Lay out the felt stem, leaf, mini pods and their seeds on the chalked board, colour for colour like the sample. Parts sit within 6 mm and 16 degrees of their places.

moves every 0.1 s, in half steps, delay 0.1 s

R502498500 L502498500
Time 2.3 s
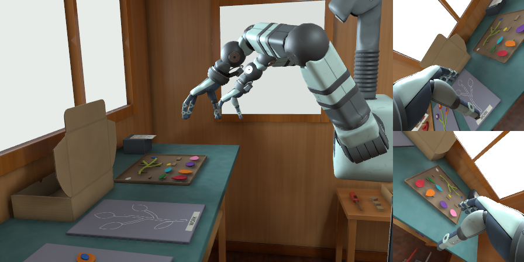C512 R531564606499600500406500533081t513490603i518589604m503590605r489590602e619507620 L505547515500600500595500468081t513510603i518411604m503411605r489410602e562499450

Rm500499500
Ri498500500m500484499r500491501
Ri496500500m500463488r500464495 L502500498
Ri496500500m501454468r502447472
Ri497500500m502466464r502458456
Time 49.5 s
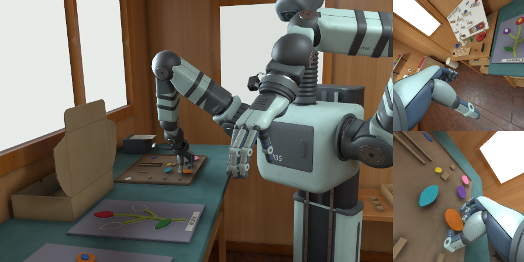C512 R486617594500600502541498591033t513508592i513571593m506536562r492533555e480510532 L523547394500600500572500569081t513510603i518411604m503411605r489410602e608499414

R502502502
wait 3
Rt500504499i500497499
Rt501505499i501495499
hold
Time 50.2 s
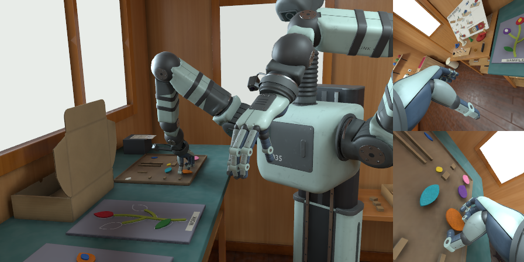C512 R486617594500600502541498591031t513510591i513569592m506536562r492533555e479511532 L524547394500600500572500569081t513510603i518411604m503411605r489410602e608499414

Rt500503499i500496499
Rt500505500i500495500
Rt500504500i500495500
Ri501495500
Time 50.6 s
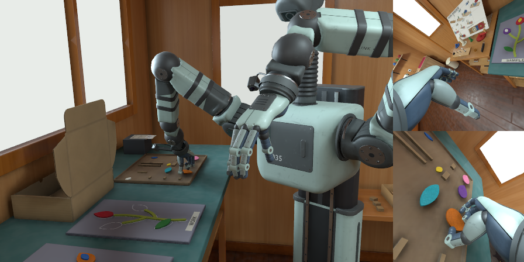C512 R486617594500600502541498591023t513515591i513563592m506536562r492533555e479511532 L524547394500600500572500569081t513510603i518411604m503411605r489410602e608499414

Rt500500499i500498499
Rt500501499i500497499m500500498r500501498
Ri500498499m500500497r500500497
Rt500503499i500497499
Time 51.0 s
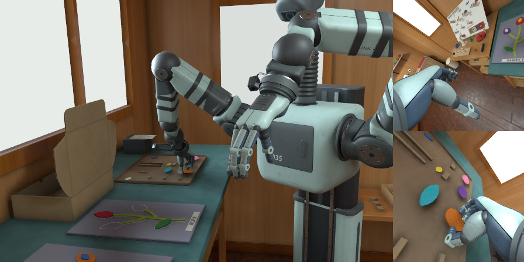C512 R486617594500600502541498591022t513515590i514562591m506536561r492534554e479511532 L524547394500600500572500569081t513510603i518411604m503411605r489410602e608499414

R502498500m500500497r500500498
Rr500500498
R502496502t500502500m500500497r500501498
hold
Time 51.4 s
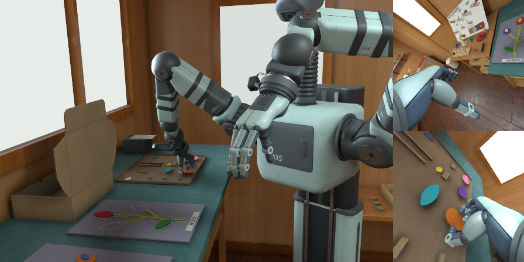C512 R486617594500600502541498591022t513515590i514563591m506537558r492534551e479510532 L523547394500600500572500569081t513510603i518411604m503411605r489410602e608499414

hold
R502498500
hold
hold
R500490500500498500500
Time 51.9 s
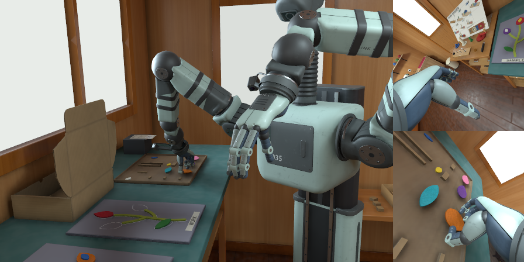C512 R486617594500600502541498591022t513515591i514562591m506536556r492535550e479510532 L523547394500600500572500569081t513510603i518411604m503411605r489410602e608499414

R496482501500496500500
R487478498500492500500
R477474494500486500500
R460474491500476500500
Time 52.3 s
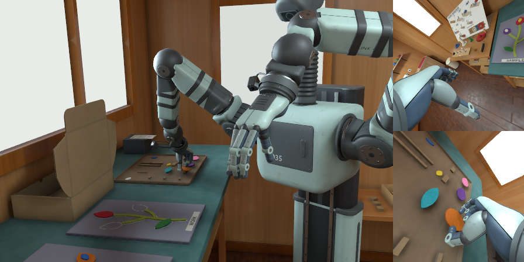C512 R484613594500600502537498593022t513515591i514562591m506536556r492535550e482507529 L524547394500600500572500569081t513510603i518411604m503411605r489410602e608499414

R449476487498468500500
R438480481498458502500
R431482476500452502500
R429484468500448500500
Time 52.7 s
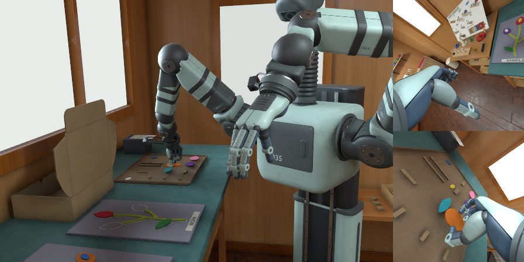C512 R471608590499600502510498599022t513515591i514562591m506536556r492535550e486504524 L524547394500600500572500569081t513510603i518411604m503411605r489410602e608499414

R434488463500446500500
R440490460500444502500
R444492459498444502500
R451494456498446500500
